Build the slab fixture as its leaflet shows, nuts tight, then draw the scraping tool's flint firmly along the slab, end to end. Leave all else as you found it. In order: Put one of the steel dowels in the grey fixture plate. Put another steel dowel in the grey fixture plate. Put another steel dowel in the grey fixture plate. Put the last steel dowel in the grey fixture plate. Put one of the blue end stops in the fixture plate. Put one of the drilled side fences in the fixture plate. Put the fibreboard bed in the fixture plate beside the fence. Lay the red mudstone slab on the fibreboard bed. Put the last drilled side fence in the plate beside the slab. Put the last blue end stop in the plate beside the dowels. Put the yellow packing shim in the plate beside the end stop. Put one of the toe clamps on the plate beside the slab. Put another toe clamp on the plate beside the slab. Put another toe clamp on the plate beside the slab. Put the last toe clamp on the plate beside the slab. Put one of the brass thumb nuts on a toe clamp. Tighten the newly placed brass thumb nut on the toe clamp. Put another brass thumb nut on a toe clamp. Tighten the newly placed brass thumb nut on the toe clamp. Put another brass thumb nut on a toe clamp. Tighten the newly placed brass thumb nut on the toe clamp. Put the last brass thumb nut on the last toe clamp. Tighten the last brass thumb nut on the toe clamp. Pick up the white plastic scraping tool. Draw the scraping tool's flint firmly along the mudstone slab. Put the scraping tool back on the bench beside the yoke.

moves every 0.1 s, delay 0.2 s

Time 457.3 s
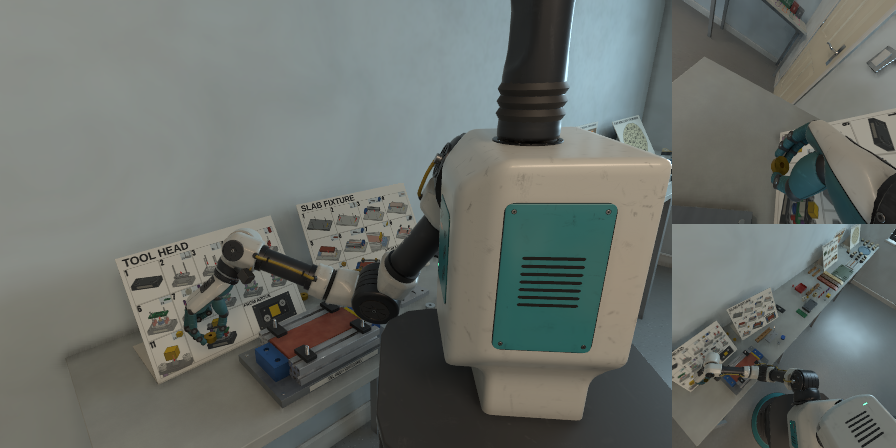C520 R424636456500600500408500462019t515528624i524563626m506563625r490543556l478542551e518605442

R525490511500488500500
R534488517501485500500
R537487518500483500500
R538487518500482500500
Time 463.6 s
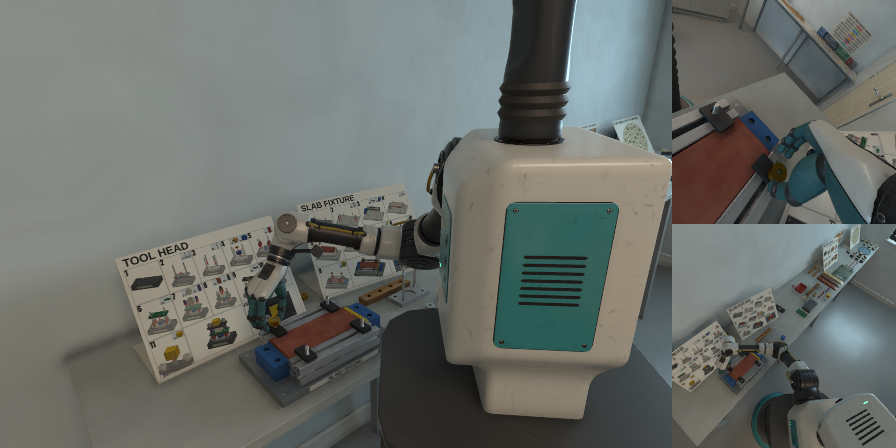C520 R456637471500600500439500420041t515516625i523572625m506572625r490540566l478539559e545592471

R493498487t502512499
R489498491t501514499
R486499497t498514498
R485499503t495512498
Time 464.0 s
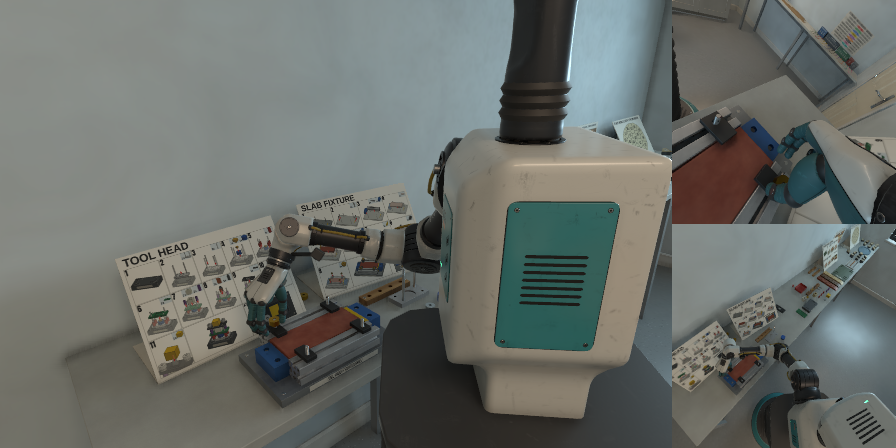C520 R457637466501600500439501421043t518514625i523572625m506572625r490540566l478539559e545594469

R487499509t492506499
R491499512t492500500
R497500513t494496501
R502499512t497494501
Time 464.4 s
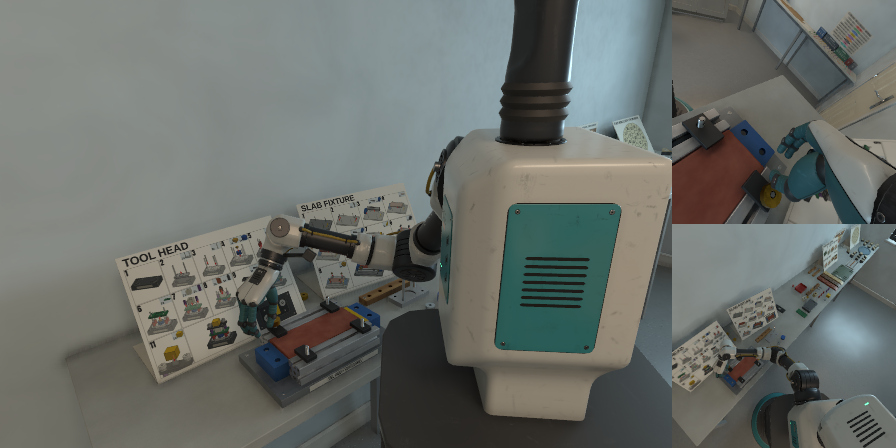C520 R451637466500600500439500421026t518531623i523572625m506572625r490540566l478539559e540596466

R508499509t498492501
R511498505t500492501
R513499500t502491501
R514499495t504491501
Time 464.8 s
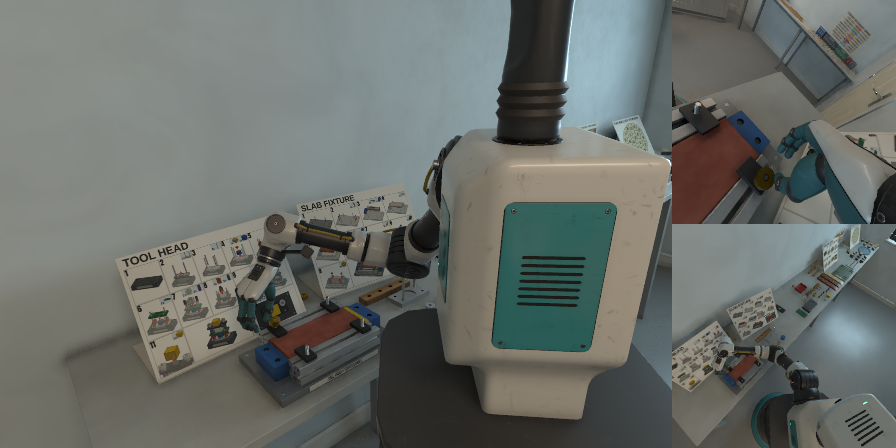C520 R451638471500600500439500420029t510528623i523572625m506572625r490540566l478539559e540594468

R512499490t507493501
R509498485t509497501
R504498483t509501501
R499498483t508505500
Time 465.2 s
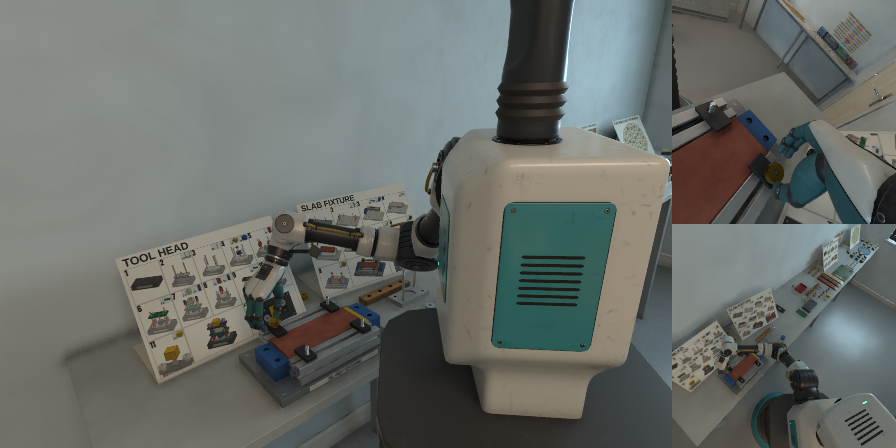C520 R455638471500600500440500420040t509517624i523572625m506572625r490540566l478539559e544592470

R493498487t505508500
R489498491t502510500
R487499497t499511499
R486499502t496511499
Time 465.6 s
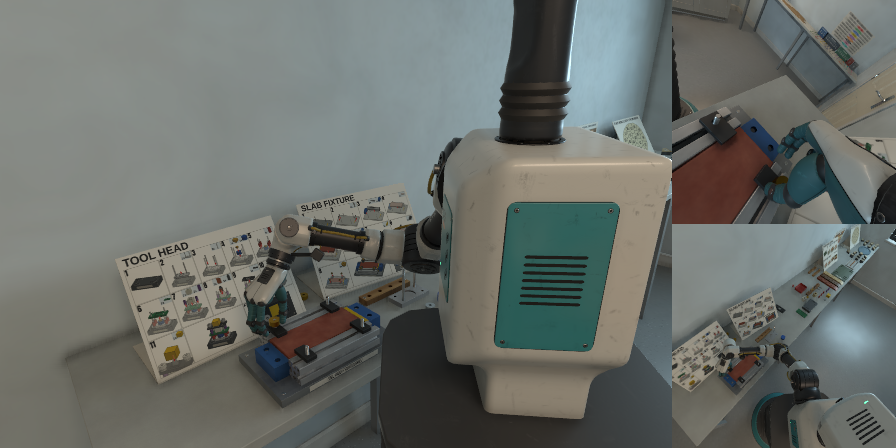C520 R456638466500600500439501420044t519513625i523572625m506572625r490540566l478539559e545594469

R487498508t494510499
R489498512
R495499514t489499500
R501500514t488494501
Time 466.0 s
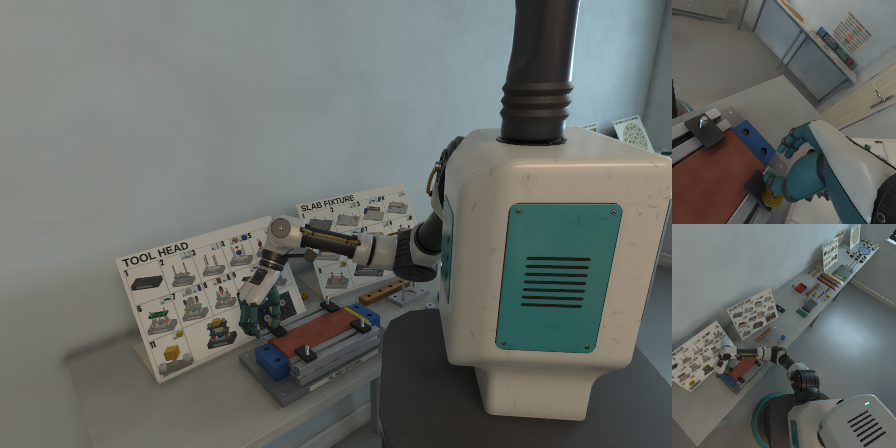C520 R451637466500600500439500421027t524530623i523572625m506572625r490540566l478539559e539596466

R507500511t489490501
R511500507t493487502
R514499500t498487502
R513498494t501491501
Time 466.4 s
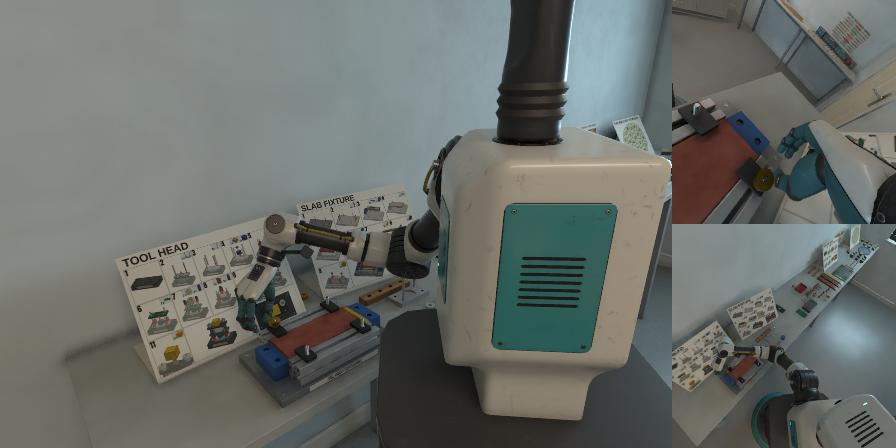C520 R451638471500600500439500421026t512531623i523572625m506572625r490540566l478539559e538594467

R511498489t504494501
R508498486t505498500
R503498485t507502500
R499498485t508506500
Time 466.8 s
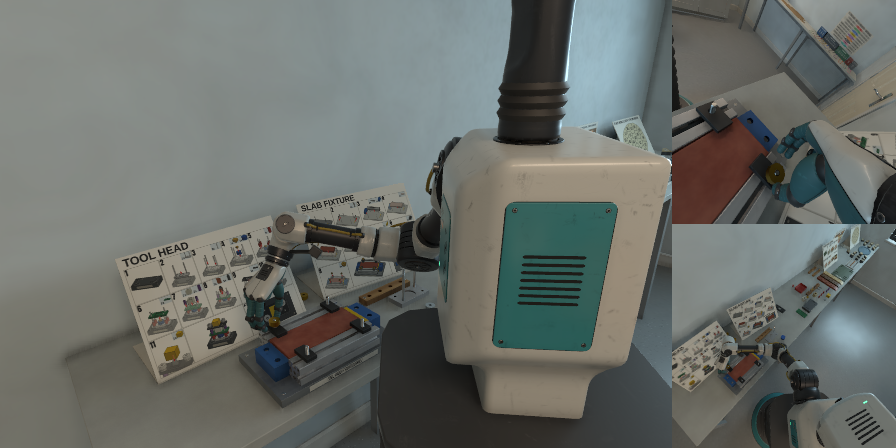C520 R456638470500600500439500420043t508514624i523572625m506572625r490540566l478539559e545592470

R493498487t507509500
R489499491t505512500
R486499497t502514499
R485499502t498514499
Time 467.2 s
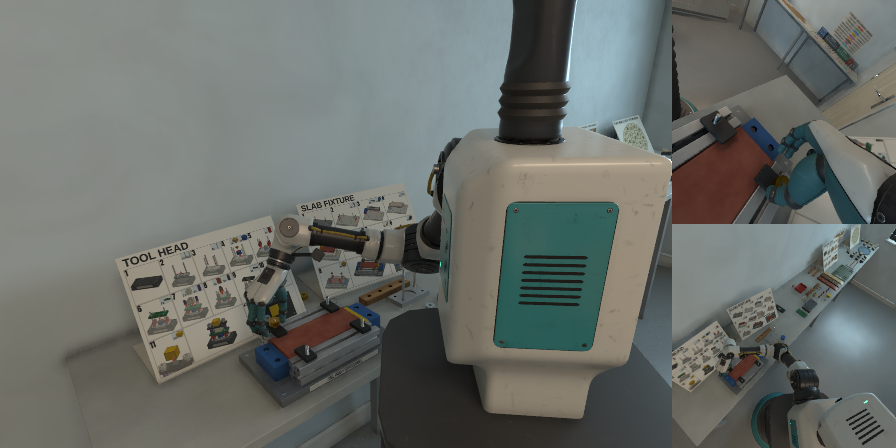C520 R457638466500600500439501420046t516511625i523572625m506572625r490540566l478539559e546594469

R486498508t494512498
R489498512
R495499515t490500500
R501500514t490495501
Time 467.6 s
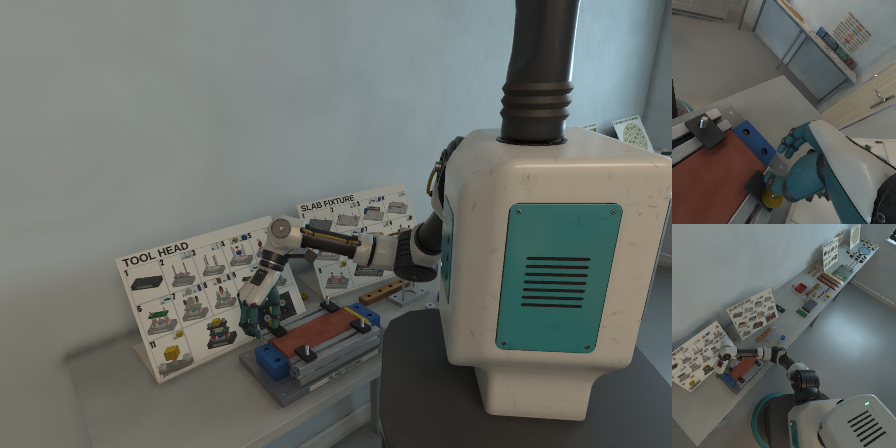C520 R451638466500600500439500421027t523530623i523572625m506572625r490540566l478539559e539596465

R507500512t491492502
R511499507t494488502
R514499501t498487502
R513499495t502487502
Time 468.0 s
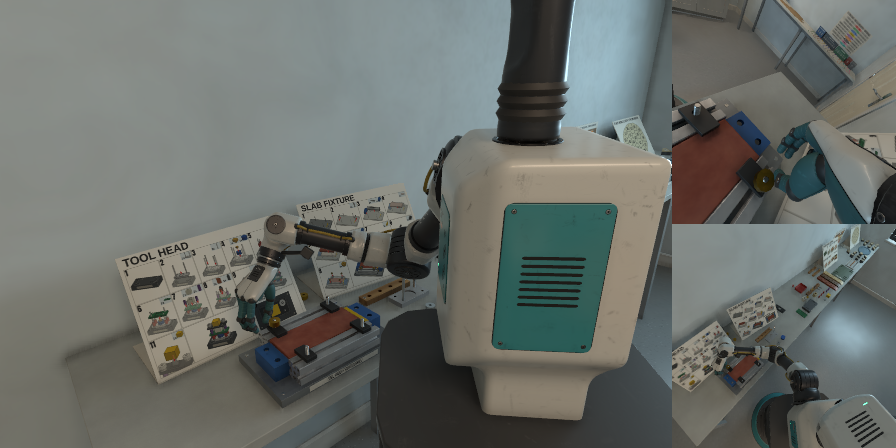C520 R451638471500600500439500420024t512533622i523572625m506572625r490540566l478539559e538594467

R512499490t505490502
R509499486t508494501
R504498485t510499501
R499499485t510504500
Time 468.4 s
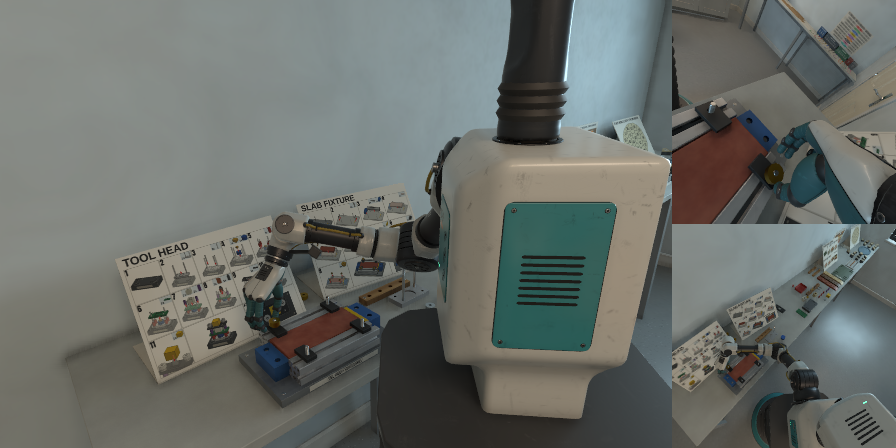C520 R455638471500600500440500420041t506517624i523572625m506572625r490540566l478539559e544592470

R493498487t508508500
R489499491t504511499
R486498497t501512499
R486498502t497512499
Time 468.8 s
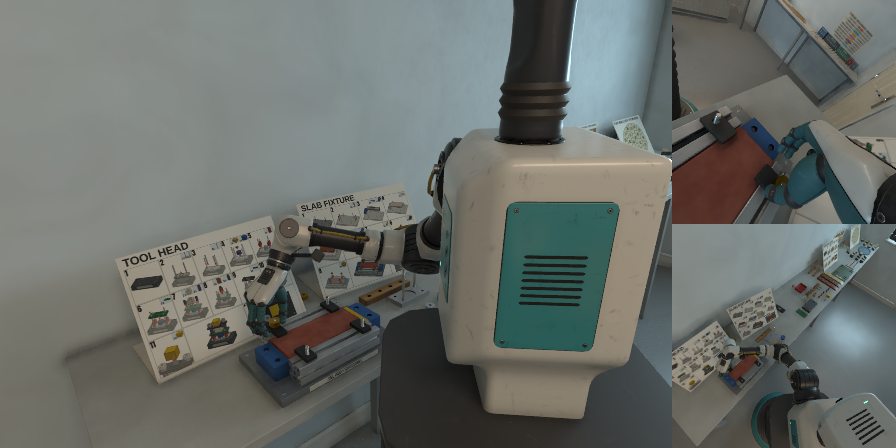C520 R456638466500600500439500420046t518511625i523572625m506572625r490540566l478539559e545594469

R487498508t494511499
R489499512t492507499
R494499515t490501500
R501500515t489495501
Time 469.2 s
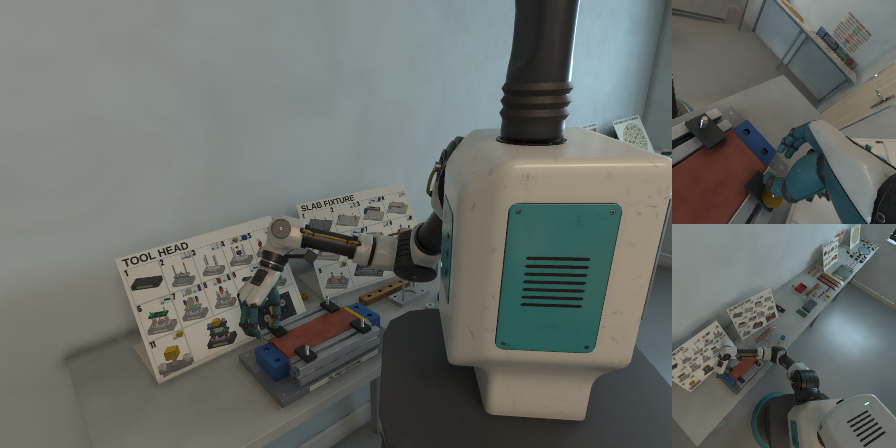C520 R452638466500600500439500421031t526526624i523572625m506572625r490540566l478539559e540596465

R507500512t490491502
R511499508t492487502
R514499501t496486502
R514499498t500487502
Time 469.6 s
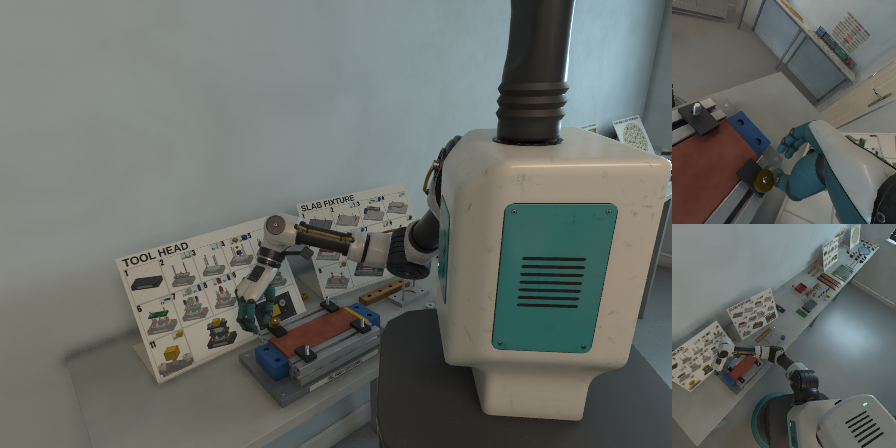C520 R451638471500600500439500421024t513533622i523572625m506572625r490540566l478539559e538594467

R514500500t504490502
R512500504t507494501
R507499505t506500500
Rt504504500
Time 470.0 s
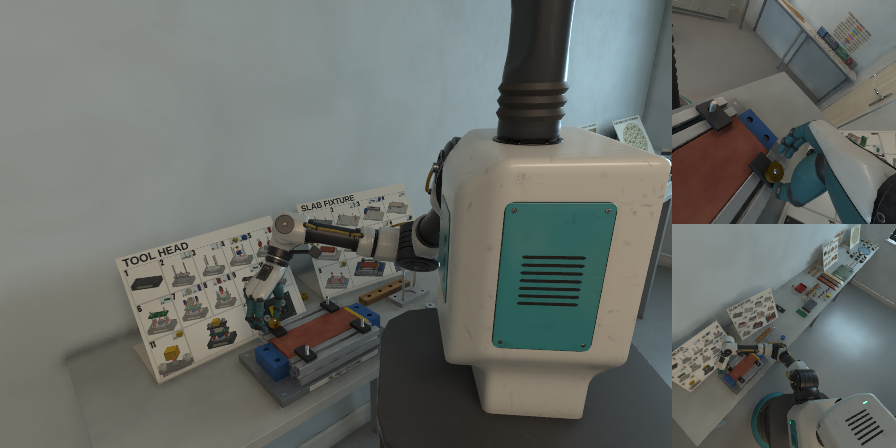C520 R456638472500600500440500420040t509517624i523572625m506572625r490540566l478539559e544592470

Rt502505500
hold
hold
hold
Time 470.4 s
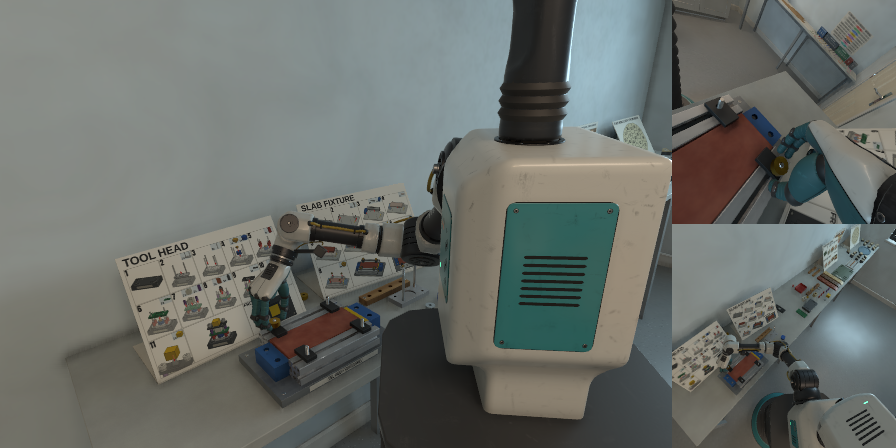C520 R458639473500600500439500420038t515519625i523572625m506572625r490540566l478539559e546590472

R496498494
R493498490
R496498486
R502498485
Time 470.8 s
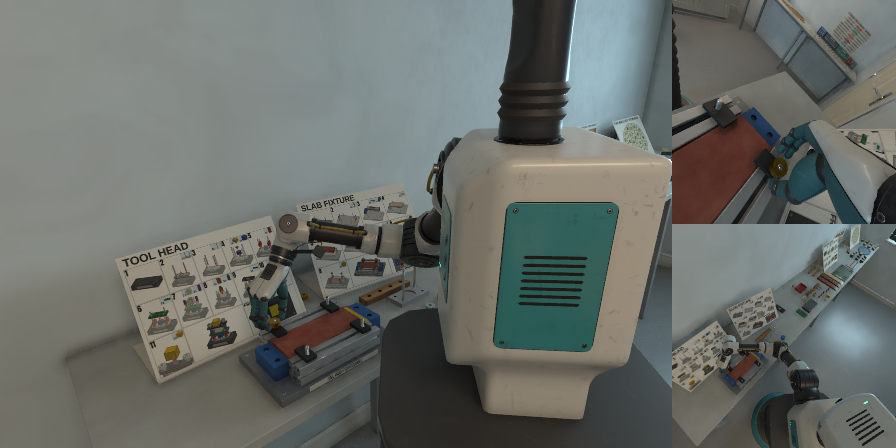C520 R457639472500600500439500420037t515520625i523572625m506572625r490540566l478539559e545591471

R502498484t502507499
R499498484t503510499
R493498486t502511498
R488499490t500513498
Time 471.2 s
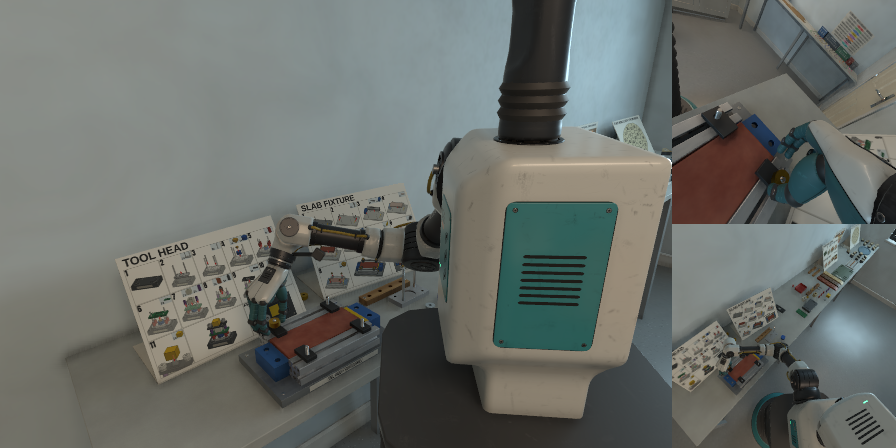C520 R457638468500600500439501420044t515513625i523572625m506572625r490540566l478539559e546593470

R485499497t498512498
R484499503t496509499
R487499510t494504499
R491499513t493500500
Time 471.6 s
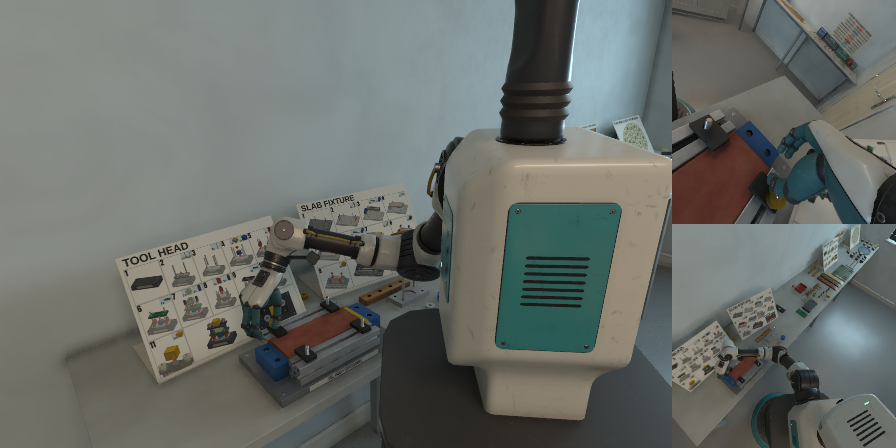C520 R453638465500600500439500421031t520526623i523572625m506572625r490540566l478539559e543596466

R498499514t496497501
R503498513t497494502
R508498509t499493502
R511498505t501491501
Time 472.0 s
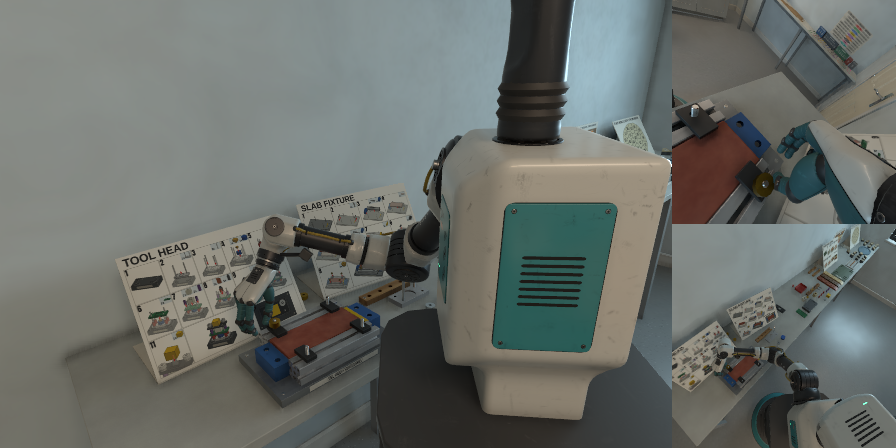C520 R450639470500600500439500420028t512529623i523572625m506572625r490540566l478539559e537595466

R514499499t502492501
R514499494t504494501
R513499489t506496501
R509498485t507499500
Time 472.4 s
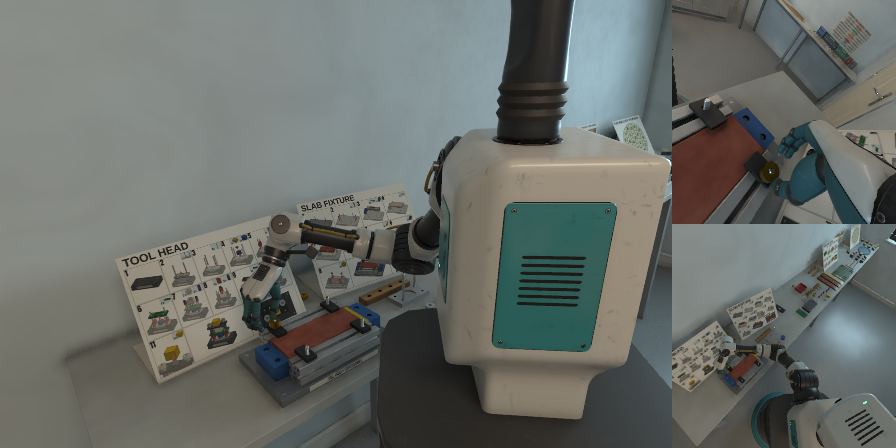C520 R454639472500600500440500420038t510519624i523572625m506572625r490540566l478539559e543593469

R504498483t508503500
R498498483t506506499
R492498486t503508499
R488499491t500508499
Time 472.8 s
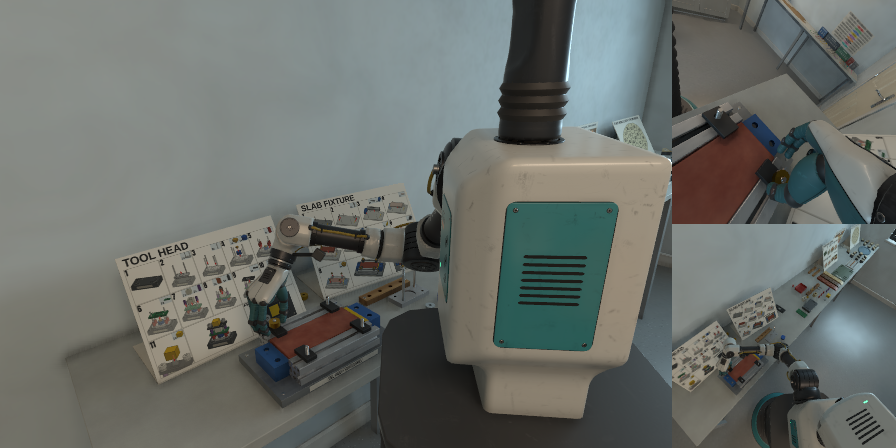C520 R457639468500600500439500420042t517515625i523572625m506572625r490540566l478539559e546593470

R486499498t498506500
R486499503t496505500
R488498509t493504500
R490499513t490501500
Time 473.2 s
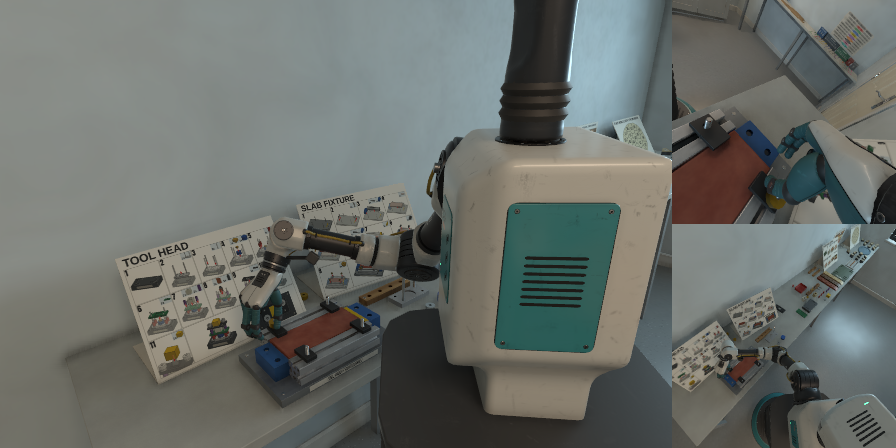C520 R454639465501600500439500421036t524521624i523572625m506572625r490540566l478539559e543596466

R495499516t488497500
R501500516t488493501
R508500514t490489501
R512500508t494488501
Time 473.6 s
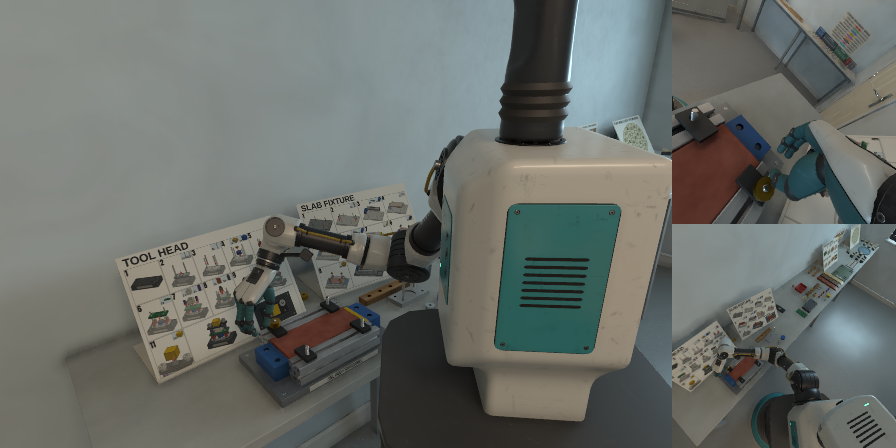C520 R450638468500600500439500421025t518532622i523572625m506572625r490540566l478539559e537596465

R514499500t500492501
R514498495t504498501
R512498499t505501500
R510499504t506503500
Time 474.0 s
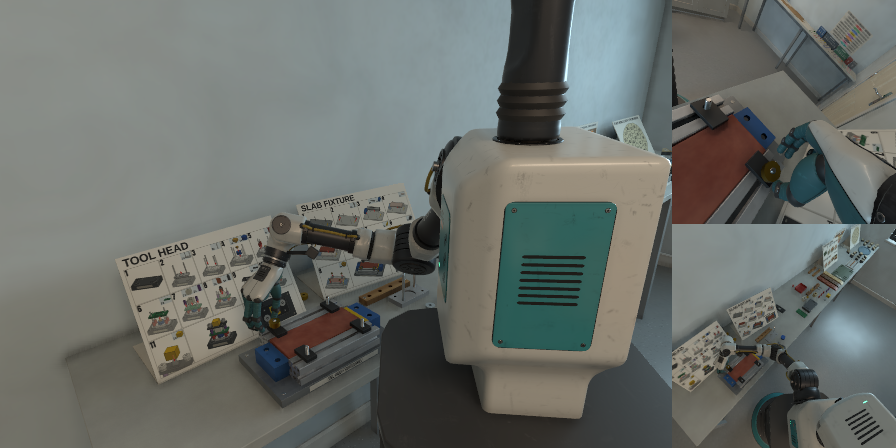C520 R455639472500600500439500420039t509518624i523572625m506572625r490540566l478539559e543593469

R506499505t505504500
Rt502502500
hold
Rt499500500
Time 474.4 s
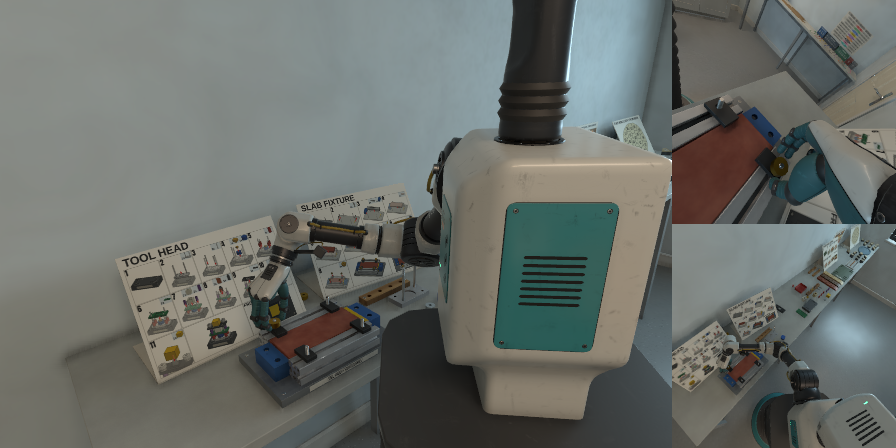C520 R458639473500600500439500420036t515521624i523572625m506572625r490540566l478539559e546591472

hold
R500499499t500505500i500496500m500495500
Rt500505500
R500500499t500505500i500496500m500495500
Rt500504500i500496500m500495500
Rt500504500i500496500m500495500
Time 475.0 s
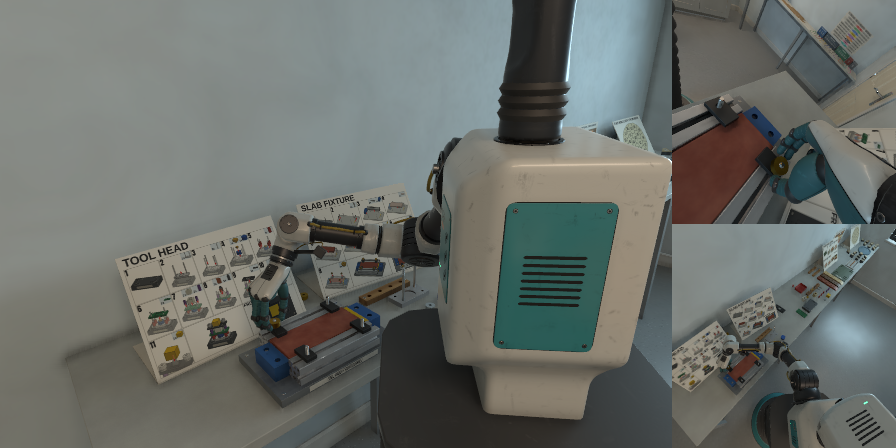C520 R458639473500600500439500420027t515526624i523569625m506568625r490540566l478539559e546591472

Rt500499500i500496500m500495500
Ri500495500m500499500
Rt500506499i500498500m500497499
Rt501519495i499494498m500492497r500500498l501501498
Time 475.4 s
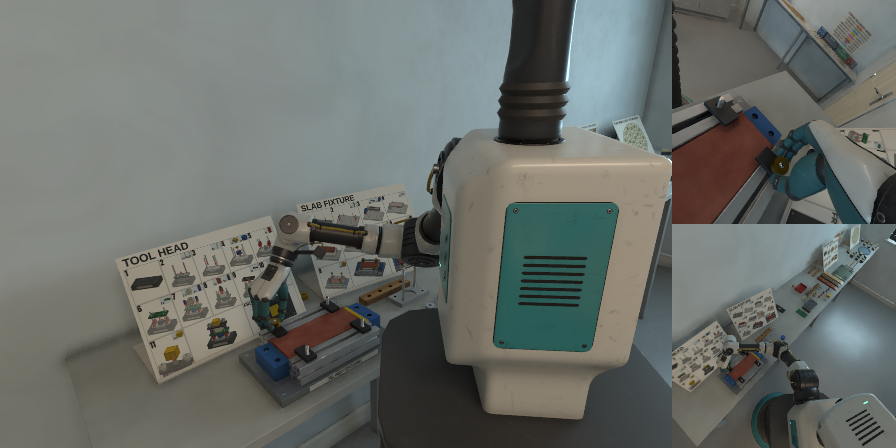C520 R457639473500600500439500420023t515527625i523565625m506564626r490540566l478539559e546591472

Rt503529490i498490496m500488494r500500497
Rt502522493i499491497m500490496l501501497
Rt502522493i499490497m499489496r500500497
R500498498500504500500t502521493r500500497l500500498
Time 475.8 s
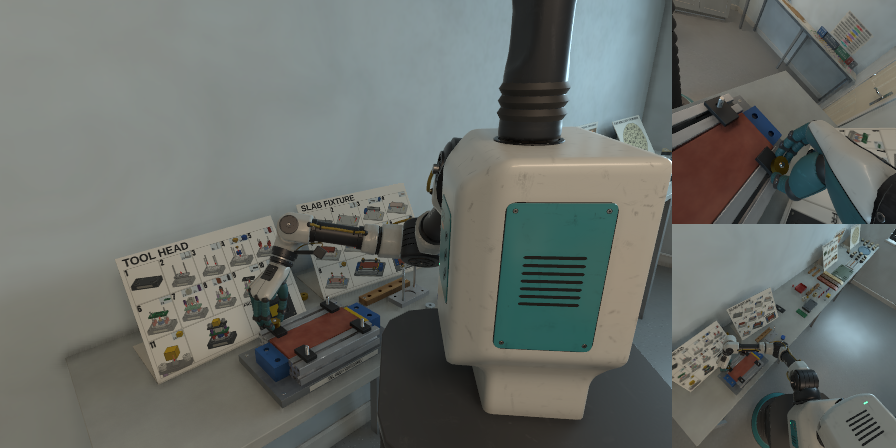C520 R458639474500600500439500420019t515529624i523564625m506563625r490540564l479539558e546591472

R500498498500511500500l500500498
R500498498500516500500m500490496r500500497l500500498
R500498499500518500500
R500498499500519500500t504523492m500490495r500501497l500501498
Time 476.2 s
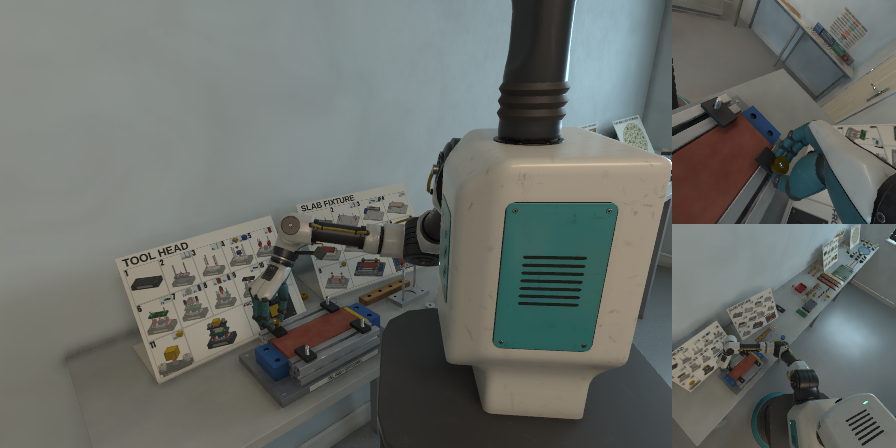C520 R458639474500600500434500424018t514529624i524563625m505562625r490540561l479540555e548590472

R500498499500520500500t506526491i498489496m500488494l500501498
R500498499500517500500t508528489i497487495m500486493l500501498
R499498499501512500500t509529488i497486495r499501498
R499498498501508500500l500501499
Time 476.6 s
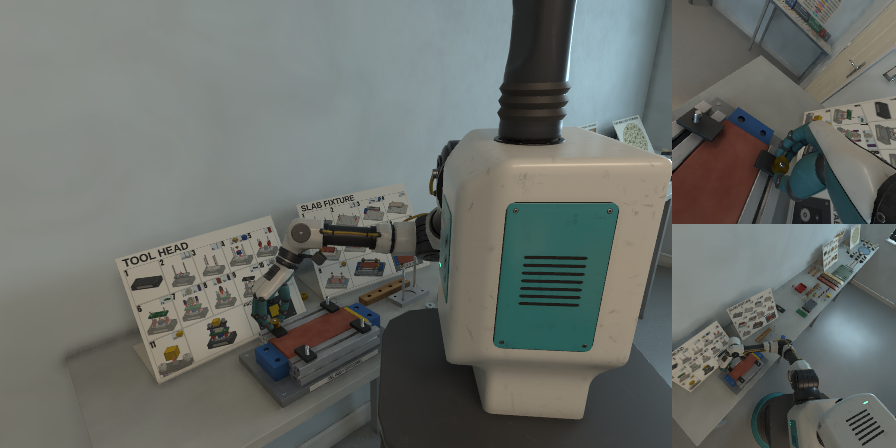C520 R458639474501600500417500444018t511530624i524563625m506562625r490541558l479541553e554589474

R500498498500507500500r499501499
R500499499500498500500
Rt511529488m498485493r500501500
hold
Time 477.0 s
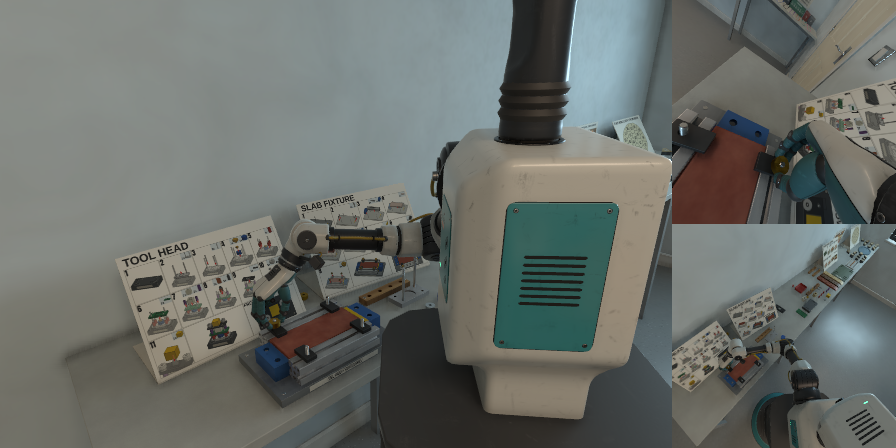C520 R458639474500600500411500455017t511530624i524562625m507563625r490542556l478542551e557589473

hold
hold
R500498498500506500500
R500498498500510500500t511529489m500486494
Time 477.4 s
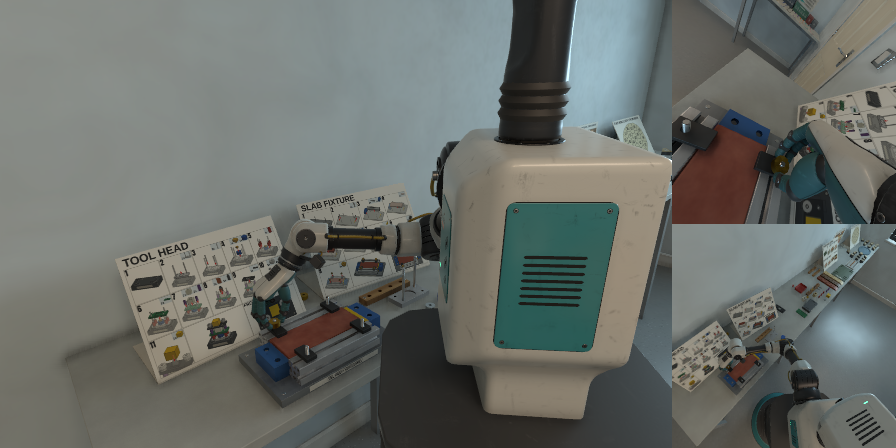C520 R458639474500600500413500451017t512530624i524563625m506562625r490543556l478542551e556589473

R500498498500513500500
R500498498500513500500
R500498498500513500500
R500498498500513500500
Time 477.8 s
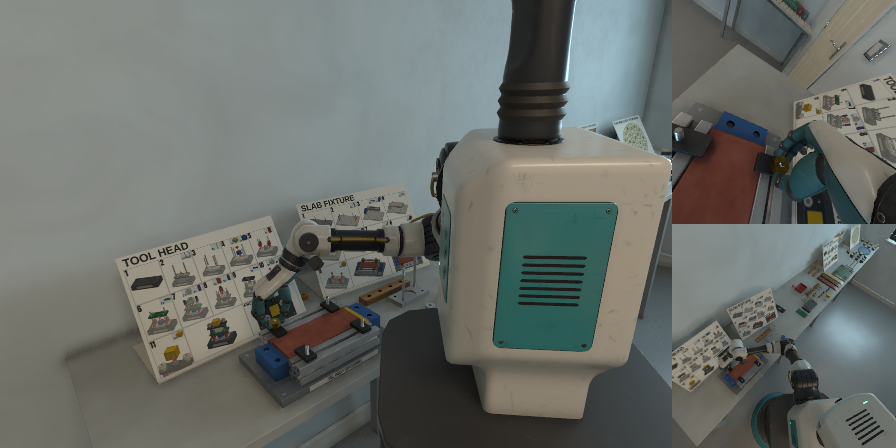C520 R458639474500600500408500461018t513530624i524563625m506562625r490543556l478542551e558589473

R500498498501514500500t512530488
R500498498501513500500
R500498498500509500500
hold
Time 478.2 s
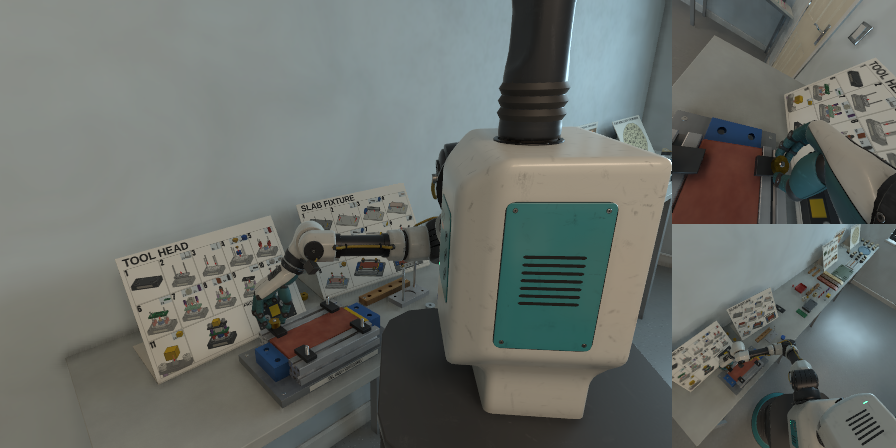C520 R458639474500600500403500477018t512530624i524563625m506562625r490543556l478542551e560590472

hold
Rt514530488m499485493
hold
Rt507516496i498493498m499492497
